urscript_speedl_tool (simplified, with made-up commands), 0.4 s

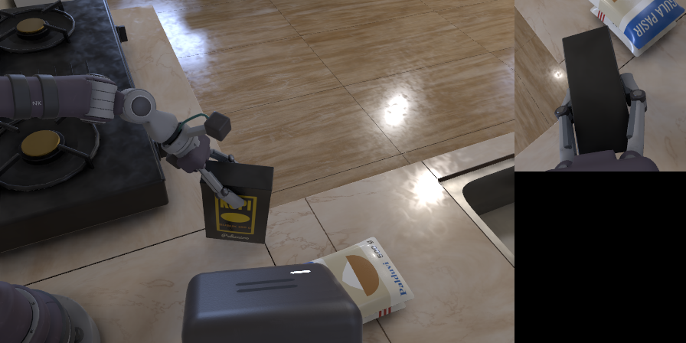R -8 463 359, 67 74 -6, -9 0 -100, 45. Camera 640, 4 77 64, 100 -5 0

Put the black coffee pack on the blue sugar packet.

speedl(in_tool([0.103, 0.020, -0.049, 0.00, -0.01, -0.01]), a=5)
rq_move(144)
